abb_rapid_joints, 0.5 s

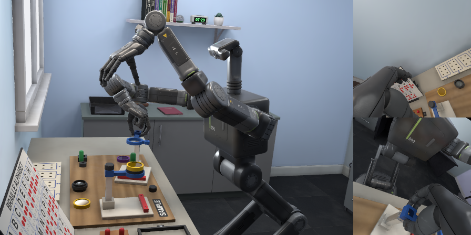R joints 98 24 -74 79 127 -106 -87, 435 -74 184, 1 3 -100, -89 46 1, 23, tips 15 27 124, 24 65 126, 6 66 125, -10 42 56, -22 42 51. L joints 118 18 -50 57 57 -109 27, 595 179 443, 0 0 -100, -100 0 0, 96, tips 15 12 123, 21 -106 124, 4 -106 125, -13 -107 122, -28 -104 102. Torso joints 224. Base. Camera 973 1408 669, -42 -87 -25, -91 41 7
T_ROB_R: MoveAbsJ [97.9,24.4,-74.2,79.3,127.5,-106.2,-86.9], vmax, fine, tool0;
T_ROB_R: g_MoveTo 23.0;
T_ROB_R: Set_thumb [15.2,27.3,124.4];
T_ROB_R: Set_index [23.6,65.1,125.6];
T_ROB_R: Set_middle [6.5,65.5,125.0];
T_ROB_R: Set_ring [-10.5,42.2,55.8];
T_ROB_R: Set_little [-22.1,41.7,50.6];
T_ROB_L: MoveAbsJ [117.9,18.2,-49.8,56.5,56.6,-109.1,27.3], vmax, fine, tool0;
T_ROB_L: g_MoveTo 96.0;
T_ROB_L: Set_thumb [15.1,12.0,123.1];
T_ROB_L: Set_index [21.1,-105.7,124.2];
T_ROB_L: Set_middle [4.0,-106.2,125.3];
T_ROB_L: Set_ring [-12.5,-106.9,121.5];
T_ROB_L: Set_little [-28.1,-104.4,102.2];
Set_torso [224.4];
Set_base [0.0,0.0,0.0];

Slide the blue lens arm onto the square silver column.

T_ROB_R: MoveAbsJ [96.5,24.7,-74.3,79.7,126.7,-105.3,-87.6], vmax, fine, tool0;
T_ROB_R: g_MoveTo 8.3;
T_ROB_R: Set_thumb [17.2,44.4,119.6];
T_ROB_R: Set_index [22.9,56.0,122.9];
T_ROB_R: Set_middle [5.6,58.0,121.8];
T_ROB_R: Set_ring [-10.7,42.4,55.6];
T_ROB_R: Set_little [-21.5,41.3,50.9];
Set_base [-0.1,0.1,0.0];
